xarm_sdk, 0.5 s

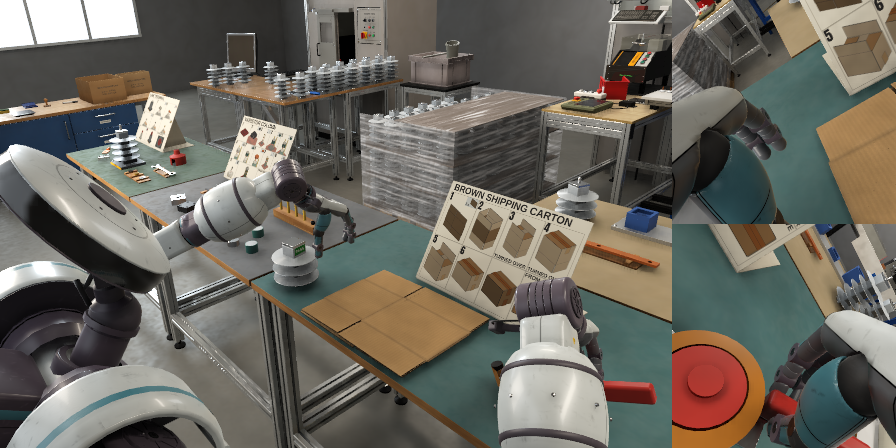R 845 -377 106, 9 -34 -94, 97 26 -1, 16, tips 22 41 153, 34 78 155, 9 77 155. L 855 360 135, 3 0 -100, -100 -7 -3, 96, tips 21 0 153, 30 -116 155, 6 -116 154. Base. Camera 26 -706 796, 57 72 -41, 77 -64 -5
right.set_servo_cartesian([844.8, -376.6, 106.1, -179.6, 20.5, 105.2])
right.set_gripper_position(115)
right.move_thumb(21.6, 40.6, 153.0)
right.move_index(33.7, 77.6, 154.9)
right.move_middle(9.0, 76.8, 154.5)
left.set_servo_cartesian([854.6, 360.3, 135.3, -178.4, 0.1, -85.8])
left.set_gripper_position(683)
left.move_thumb(21.2, -0.1, 153.3)
left.move_index(29.9, -115.9, 154.9)
left.move_middle(5.9, -116.3, 154.5)
base.move(0.0, 0.0, 0.0)

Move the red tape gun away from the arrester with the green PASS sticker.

right.set_servo_cartesian([840.0, -390.9, 40.6, -180.7, 0.5, 102.8])
right.set_gripper_position(8)
right.move_thumb(19.7, 64.8, 144.1)
right.move_index(32.2, 66.0, 151.3)
right.move_middle(8.2, 64.7, 149.5)
left.set_servo_cartesian([854.3, 360.6, 103.8, -178.3, 0.0, -85.8])
left.set_gripper_position(687)
left.move_thumb(21.3, 0.5, 152.9)
left.move_index(29.9, -116.2, 154.9)
left.move_middle(5.9, -116.6, 154.5)
